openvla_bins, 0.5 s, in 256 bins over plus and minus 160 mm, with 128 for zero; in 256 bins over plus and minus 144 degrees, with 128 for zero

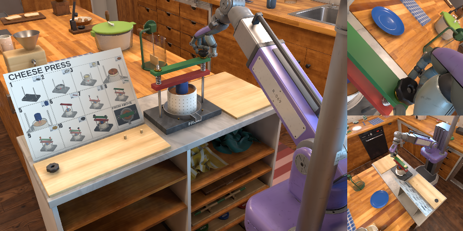R 113 -224 1309, 5 87 49, -73 -31 61, 23, tips 16 18 106, 16 77 105, 7 36 85, -8 30 76, -17 31 66. Camera 698, -3 -86 -50

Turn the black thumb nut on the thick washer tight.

128 127 128 128 113 119 40 128 131 127 129 125 127 128 128 127 128 128 128 128 128 127
